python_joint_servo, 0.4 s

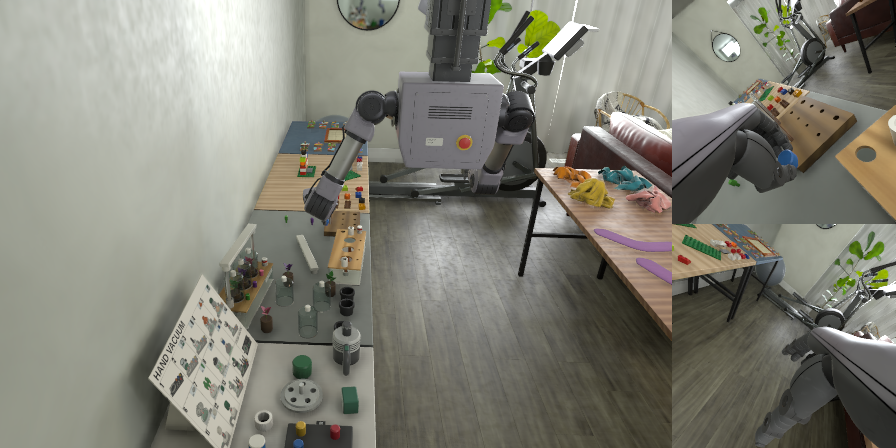R joints 24 -3 76 -3 -62 1, 619 -250 203, 0 0 -100, 100 0 0, 96, tips 15 -12 123, 26 105 124, 5 106 125, -16 106 122, -40 102 103. L joints -21 27 98 38 -28 -17, 392 390 101, 20 -4 -98, -96 21 -21, 17, tips 14 -30 124, 22 -63 126, 5 -63 125, -12 -40 58, -27 -37 54. Torso joints 688. Base. Camera -1537 257 1092, 89 4 -46, 5 -100 1
right.servo_j([0.411, -0.045, 1.322, -0.048, -1.089, 0.013])
right.gripper.move(0.096)
right.move_thumb(0.015, -0.012, 0.123)
right.move_index(0.026, 0.105, 0.124)
right.move_middle(0.005, 0.106, 0.125)
right.move_ring(-0.016, 0.106, 0.122)
right.move_little(-0.040, 0.102, 0.103)
left.servo_j([-0.358, 0.463, 1.707, 0.668, -0.496, -0.301])
left.gripper.move(0.017)
left.move_thumb(0.014, -0.030, 0.124)
left.move_index(0.022, -0.063, 0.126)
left.move_middle(0.005, -0.063, 0.125)
left.move_ring(-0.012, -0.040, 0.058)
left.move_little(-0.027, -0.037, 0.054)
torso.move(0.688)
base.move(0.000, 0.000, 0.000)

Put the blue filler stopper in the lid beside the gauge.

right.servo_j([0.411, -0.047, 1.322, -0.051, -1.087, 0.013])
left.servo_j([-0.432, 0.289, 1.959, 0.367, -0.857, -0.174])
left.gripper.move(0.003)
left.move_thumb(0.018, -0.058, 0.113)
left.move_index(0.020, -0.044, 0.119)
left.move_middle(0.005, -0.050, 0.119)
left.move_ring(-0.011, -0.041, 0.057)
left.move_little(-0.027, -0.038, 0.053)
